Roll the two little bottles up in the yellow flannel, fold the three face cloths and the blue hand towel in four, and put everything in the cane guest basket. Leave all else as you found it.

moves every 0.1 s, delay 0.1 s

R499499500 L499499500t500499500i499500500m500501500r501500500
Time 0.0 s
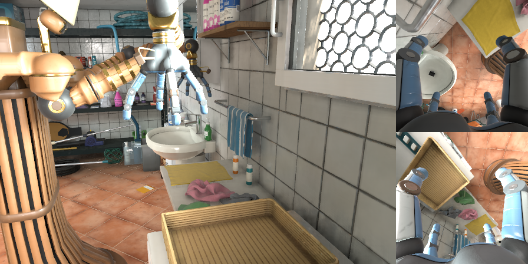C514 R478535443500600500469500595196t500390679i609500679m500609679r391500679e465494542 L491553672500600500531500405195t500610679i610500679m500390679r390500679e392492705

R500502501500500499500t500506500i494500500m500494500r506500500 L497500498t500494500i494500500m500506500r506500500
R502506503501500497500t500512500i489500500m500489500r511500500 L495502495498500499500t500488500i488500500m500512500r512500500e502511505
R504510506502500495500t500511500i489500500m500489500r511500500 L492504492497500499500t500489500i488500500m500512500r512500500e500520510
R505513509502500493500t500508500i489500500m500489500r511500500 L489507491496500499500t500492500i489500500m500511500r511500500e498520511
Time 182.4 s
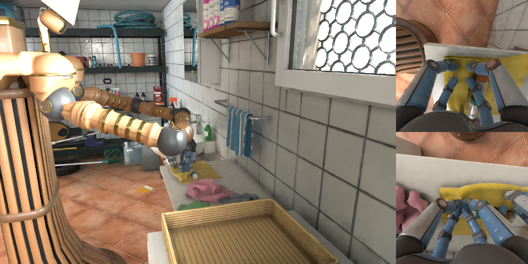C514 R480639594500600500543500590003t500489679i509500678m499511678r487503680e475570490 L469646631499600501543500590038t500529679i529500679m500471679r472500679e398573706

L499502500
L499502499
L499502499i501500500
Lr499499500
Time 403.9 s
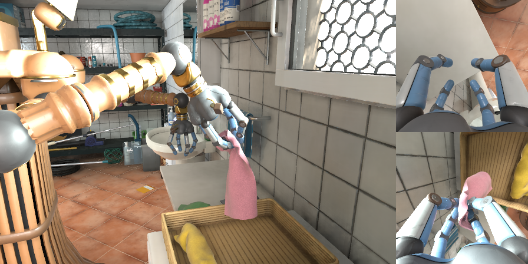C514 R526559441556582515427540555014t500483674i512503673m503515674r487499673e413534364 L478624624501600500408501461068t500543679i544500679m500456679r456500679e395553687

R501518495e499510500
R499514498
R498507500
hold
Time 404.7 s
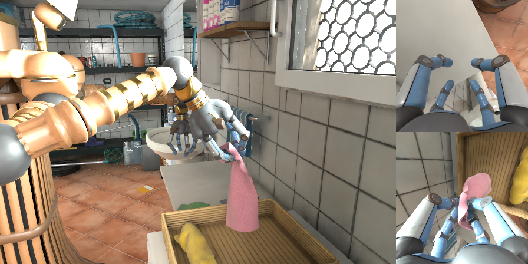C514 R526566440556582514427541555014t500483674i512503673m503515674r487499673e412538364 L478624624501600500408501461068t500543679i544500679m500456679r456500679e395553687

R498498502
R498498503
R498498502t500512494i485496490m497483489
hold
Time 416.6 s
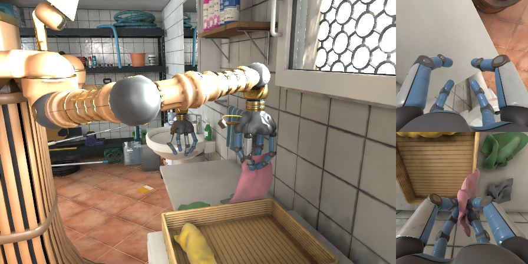C514 R545585462501600496551503586011t500484675i513502674m505515675r488501673e465522397 L478624624501600500408501461068t500543679i544500679m500456679r456500679e394553687

R507513476504500501500e495512493
R507514477504500501500
R506514477503501500500
R505515477503501500500
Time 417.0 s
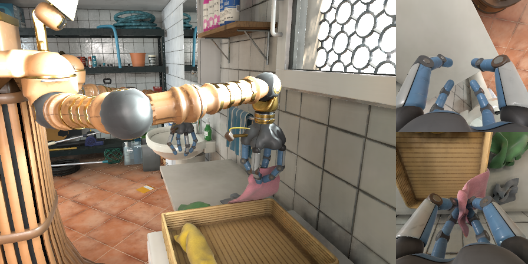C514 R549593450499600503551498586011t500484675i513502674m505515675r488501673e461529392 L478624624501600500408501461068t500543679i544500679m500456679r456500679e395553687

R506515477503500500500
R506516478503500501500
R505515479503500501500e501511500
R505516480503500500500e500511499
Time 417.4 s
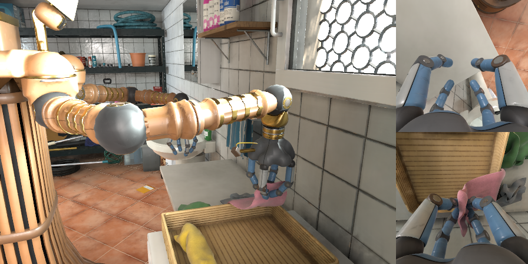C514 R552600440498600508551494586011t500484674i513502674m505515675r488501673e459535390 L478624624501600501408501461068t500543679i544500679m500456679r456500679e394553687

R505517479502500500500e499511499
R504517480502500500500
R503515483502500500500
R503510487502500500500
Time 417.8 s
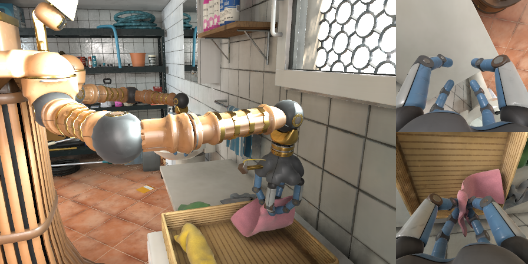C514 R555608431497599512551491585011t500484674i513502674m505515675r488501673e458540389 L478624624501600500408501461068t500543679i544500679m500456679r456500679e394553687

R501507491
R500504496
R499501499
hold
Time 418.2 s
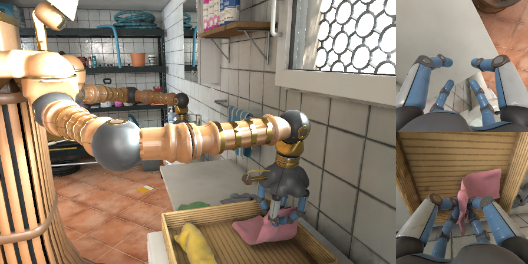C514 R556611428496599514551490585011t500484674i513502674m505515675r488501673e457542389 L478624624501600501408501461068t500543679i544500679m500456679r456500679e394553688

hold
hold
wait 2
R499501499
R500504497
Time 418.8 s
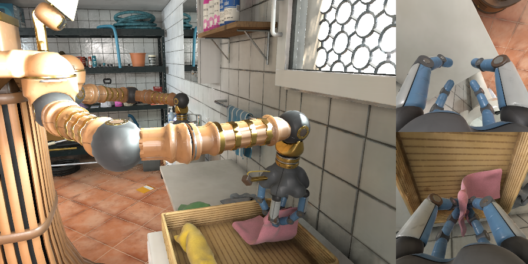C514 R556612427497599514551490585011t500484674i513502674m505515675r488501673e457542389 L478624624501600500408501461068t500543679i544500679m500456679r456500679e395553687

R501507495
R501509494
R501511492
R501511490
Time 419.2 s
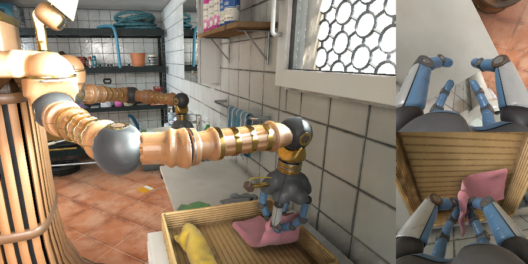C514 R557616424496599514551490585011t500484674i513502674m505515675r488501673e458545389 L478624624501600500408501461068t500543679i544500679m500456679r456500679e395553687

R502510490e504504504
R502509489e504503504
R503506489e503503504
R503505489e503503504
